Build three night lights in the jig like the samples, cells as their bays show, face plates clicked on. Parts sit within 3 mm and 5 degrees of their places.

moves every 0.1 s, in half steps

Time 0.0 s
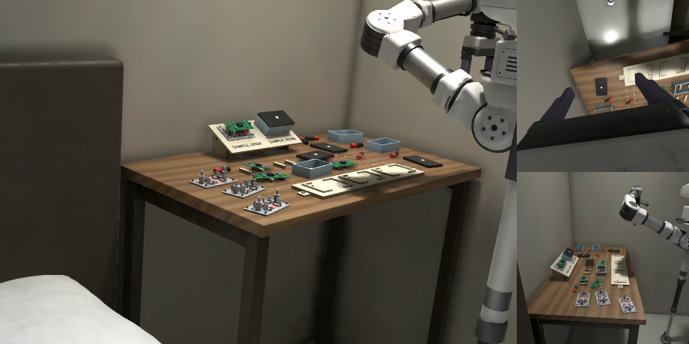C515 R649554713500600501430501429110e576521666

R500500500500500500460
R488504492500496500460
R472510480500488500460
R446518461500478500500
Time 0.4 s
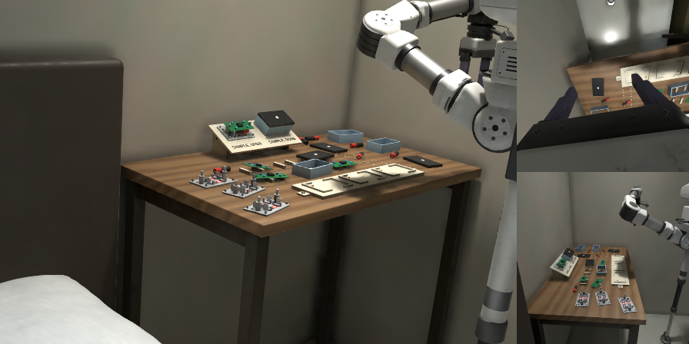C515 R647555711500600501432501427099e574522663

R427526445500470500460
R413532435500466500473
R409534431500464500500
R407534431498462500500
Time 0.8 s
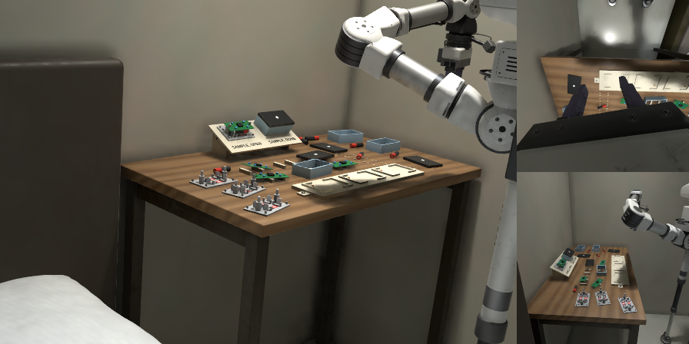C515 R628561697500600502453502412057e560526646

R407532431498462502500
R409532431498464502500e455520377
R409534431500464500500e470502358
R409534431500462500500e480504356
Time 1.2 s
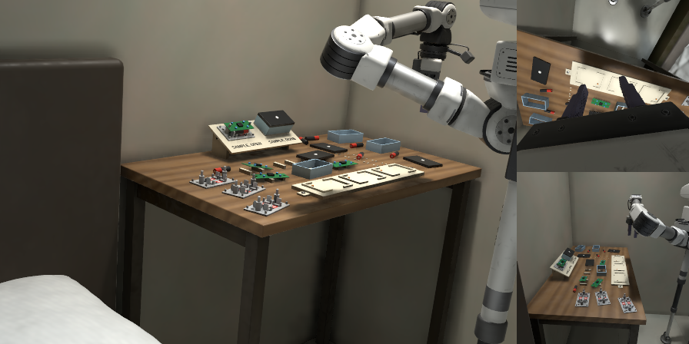C515 R609568684500600501477501403057e551530621

R409532431498462500500e486520362
R409534431498464500500e497528370
R409534431498464500500e516506362
R409532431500462502500e525504366
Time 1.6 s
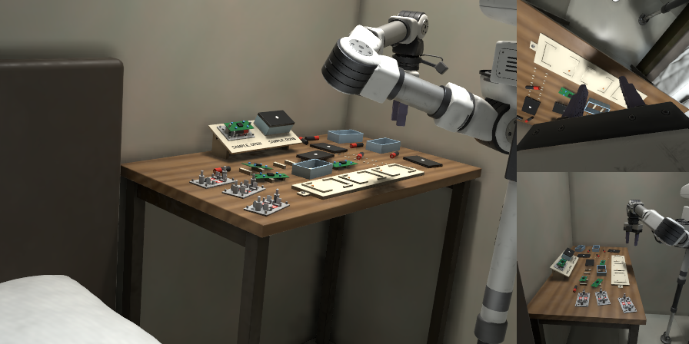C515 R591575669500600500503500400057e550533593

R409532433500462502500e527520378
R409534433500462500500e529536392
R409534433498464500500e541514394
R409532431498464500500e553492401
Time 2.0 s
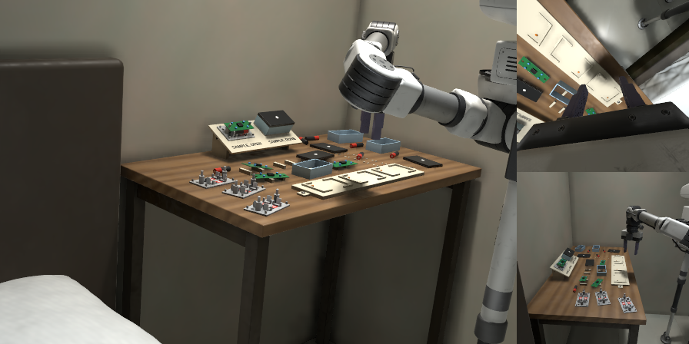C515 R572582656500600500529500404057e557537569

R409532433500464500500
R407532433500462500500
R409532433500462500500
R409532433500462502500
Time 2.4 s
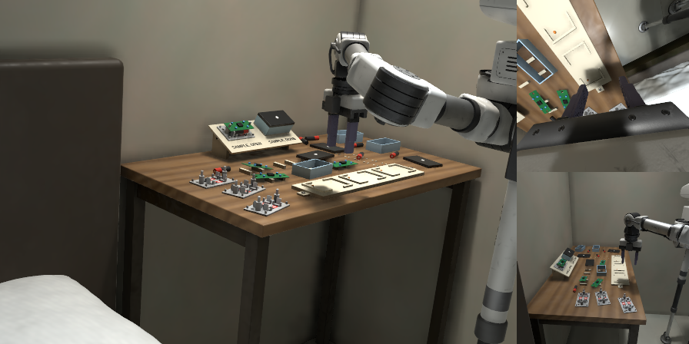C515 R553588641500600500553500415057e566540554

R409532433500464502500
R407534433498464500500
R407534433498462500500
R409532433500462500500
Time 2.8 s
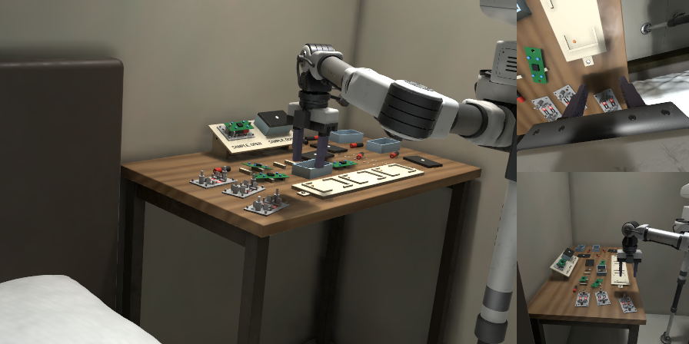C515 R537595629501600500571499429057e571545546

R411530435500464502500
R423528445500470502500
R442522459500478502500
R466512478500486500500
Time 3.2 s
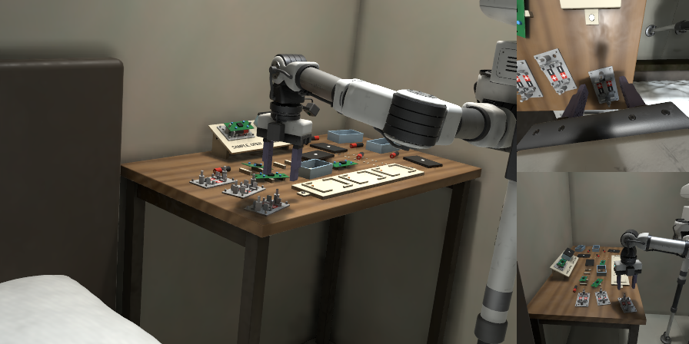C515 R522600618500600500584500446057e573548544

R486504490
hold
hold
hold
R498500500
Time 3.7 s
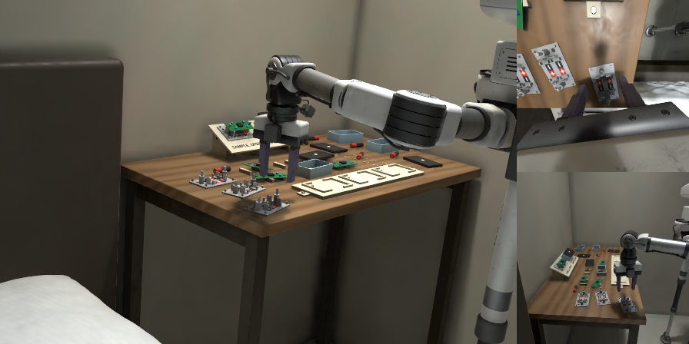C515 R520601616500600500585500448057e573548544

R496506496
R494510494
R494514490
R494514490500502500500
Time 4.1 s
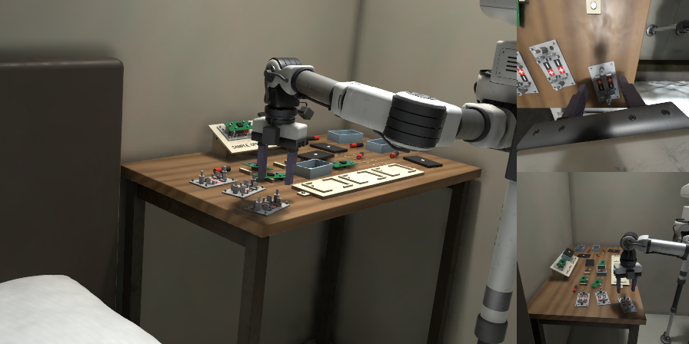C515 R519602615500600500585500448057e574549543

R496512492
R498512498
R498518500
R500524502
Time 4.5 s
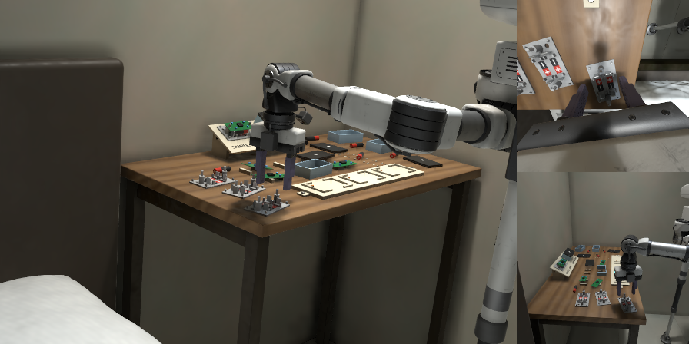C515 R518605614500600500585500447057e574550543

R500528500
R500528500
R500530500
R500528500
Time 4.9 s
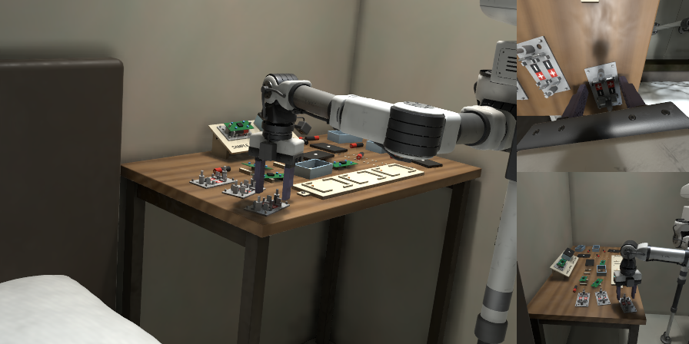C515 R518610614500600500585500447057e574553543

R500522500
R500514500
hold
hold
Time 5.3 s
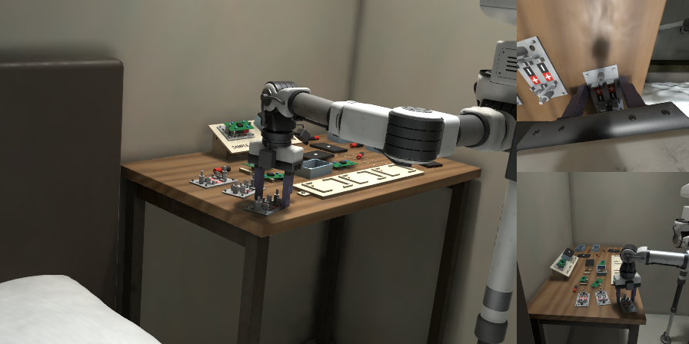C515 R518614614500600500585500447057e574555543

hold
R500500500500500500481
hold
hold
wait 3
